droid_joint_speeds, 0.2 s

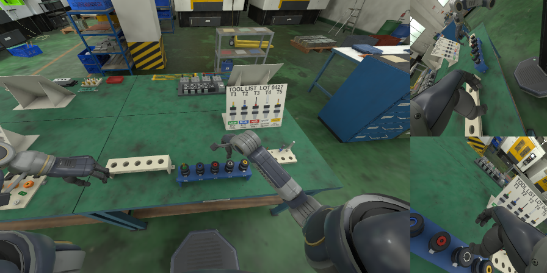R joints 51 33 -77 110 15 -83 33, 479 -144 179, -1 0 -100, 100 6 -1, 50, tips 15 14 124, 24 79 125, 6 79 125, -10 40 66, -21 39 60. L joints 94 61 -71 96 99 -101 -73, 340 375 255, 0 0 -100, -25 97 0, 40, tips 15 -19 124, 24 -74 125, 7 -74 125, -10 -40 66, -21 -39 60. Torso joints 736. Base. Camera 109 -5 743, 64 -6 -76, -9 -100 0

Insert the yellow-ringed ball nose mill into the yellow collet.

[0.84, 0.11, -0.03, -0.30, 0.68, 0.57, -1.07, 0.48, 0.000, 0.000, 0.000, 0.000, 0.000, 0.000, 0.000, 0.000, 0.000, 0.000, 0.000, 0.000, 0.000, 0.000, 0.000, 0.00, -0.01, -0.01, -0.01, -0.01, 0.00, -0.01, 0.58, 0.000, 0.000, 0.000, 0.000, 0.000, 0.000, 0.000, 0.000, 0.000, 0.000, 0.000, 0.000, 0.000, 0.000, 0.000, 0.004, 0.000, 0.000, 0.00]
